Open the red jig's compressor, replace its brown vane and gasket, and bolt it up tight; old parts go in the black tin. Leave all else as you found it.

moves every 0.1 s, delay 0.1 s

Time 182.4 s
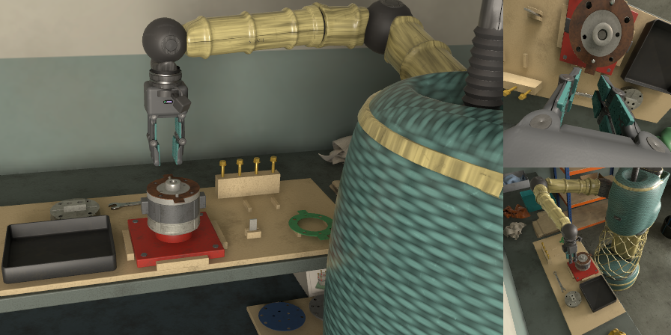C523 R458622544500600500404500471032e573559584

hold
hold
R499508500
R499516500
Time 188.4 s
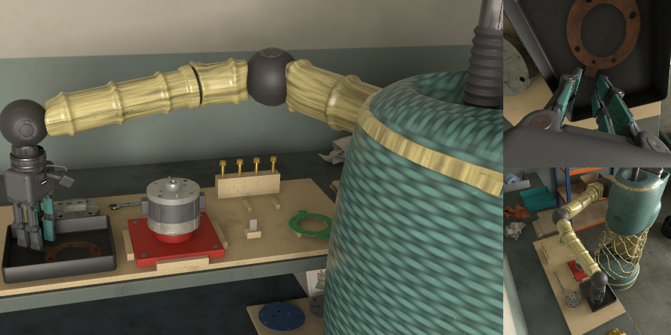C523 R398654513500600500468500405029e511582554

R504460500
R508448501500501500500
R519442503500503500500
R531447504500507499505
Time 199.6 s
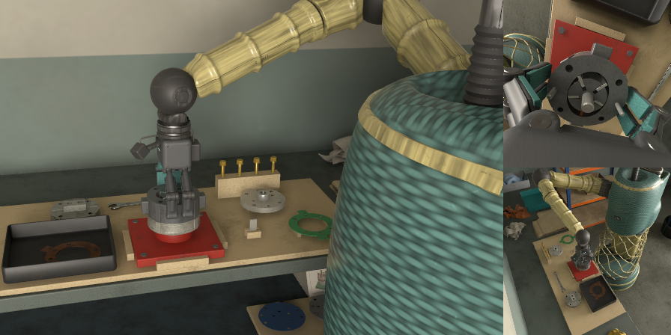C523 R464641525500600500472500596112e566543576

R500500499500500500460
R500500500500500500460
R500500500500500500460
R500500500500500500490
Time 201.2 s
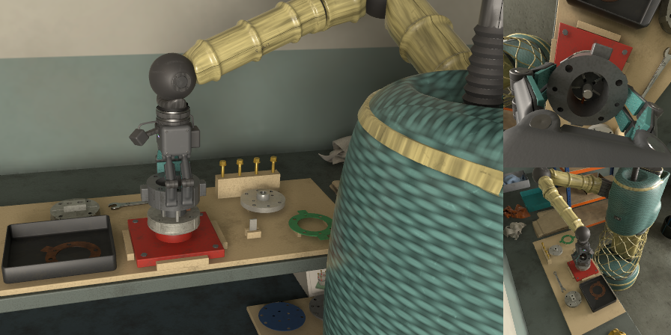C523 R464633525500600500472500596102e568539575

R518467515
R534479530
R544489538500500501500
R547496540
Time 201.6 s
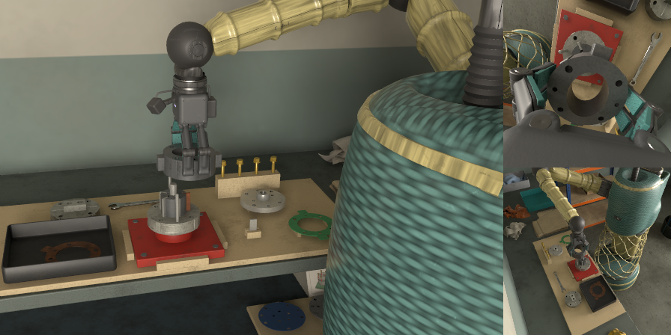C523 R473621534500600500471500596102e581536577

R547498540
R546498540
R547499540e556518503
R547499541
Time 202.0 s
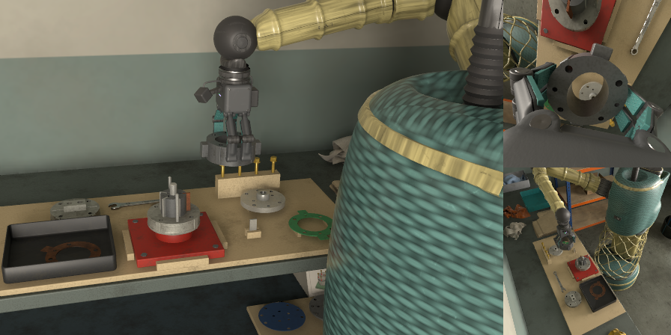C523 R493621553499600500471500596102e607541581

R547499542
R546499541
R546499540
R547500540
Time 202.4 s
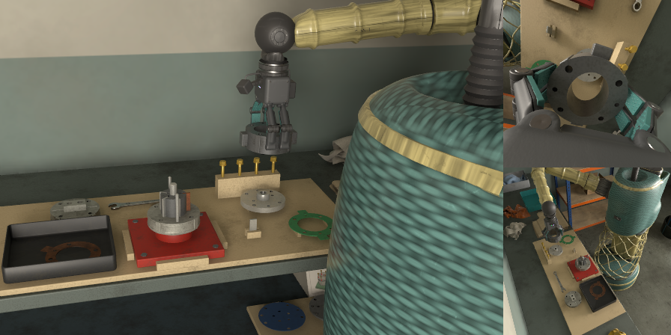C523 R513621572499600499471500596102e632549581

R547505540
R544512539e540527491
R536526532
R526540523
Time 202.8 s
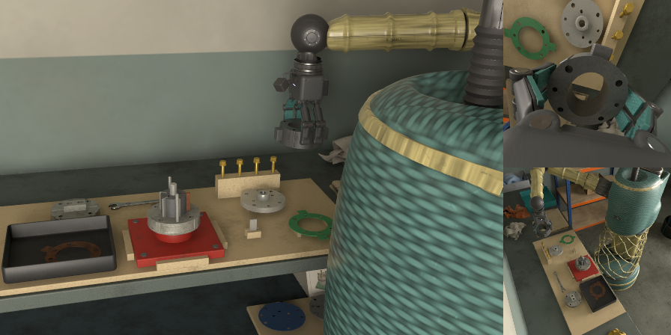C523 R533625590499600499471500596102e652560577

R513547512
R504546504
R500541499
R499535499
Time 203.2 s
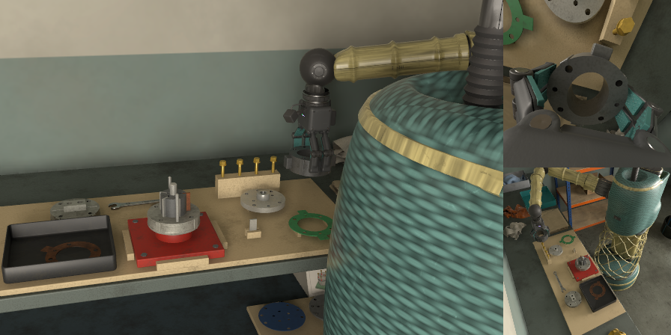C523 R538646595500600500471500596102e657568577

R499527499
R499518499
R500508499
R500501499
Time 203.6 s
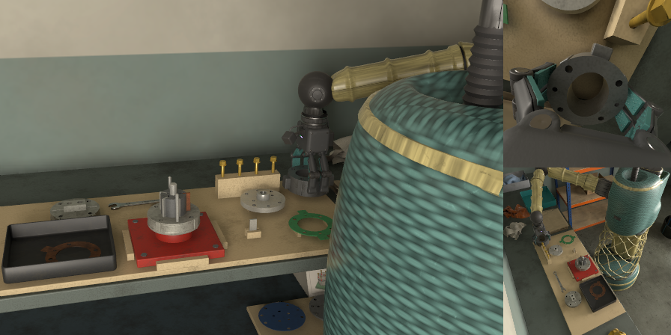C523 R538658595500600500471500596102e655571578

hold
hold
R500499499
R500501499
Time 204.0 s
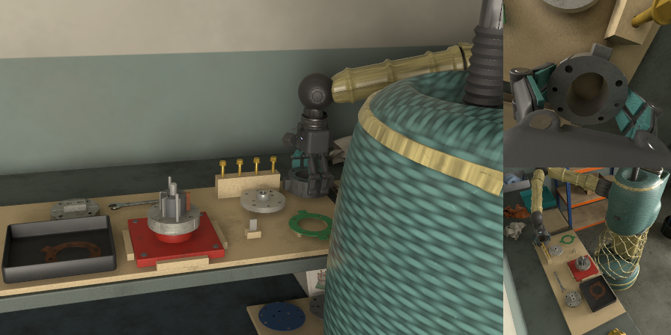C523 R538658595500600500471500596102e655571578

R500502499
R499503499
R500498499
hold
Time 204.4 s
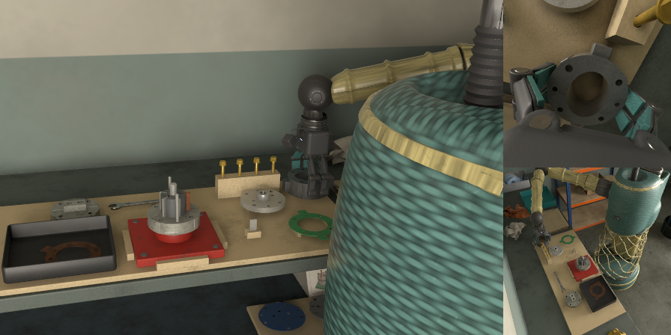C523 R538659595500600500471500596102e654571578

hold
hold
hold
hold
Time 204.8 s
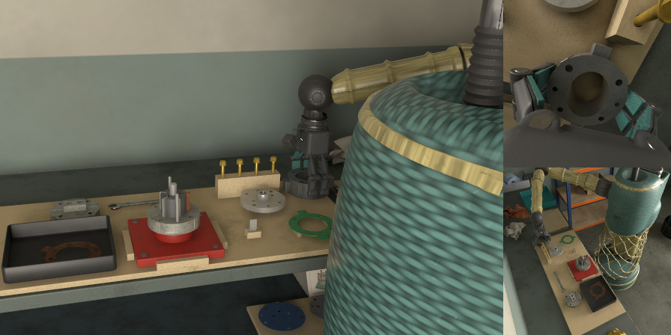C523 R538659595500600500471500596102e654571578

R499499499500500500510
hold
hold
hold
